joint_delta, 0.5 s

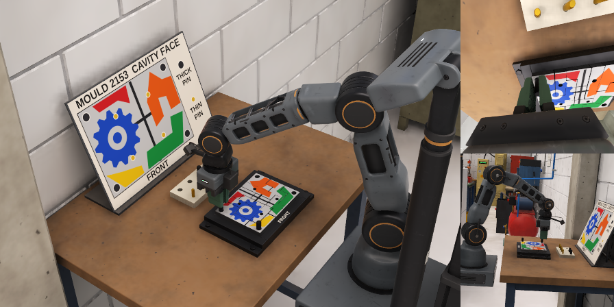R joints -21 10 110 0 59 20, 436 144 73, 1 0 -100, 1 -100 0, 10. Torso joints 384. Base. Camera -335 1098 1165, 48 -63 -62, -80 -60 -2

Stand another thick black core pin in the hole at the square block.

R500510511500480500490 B500500500
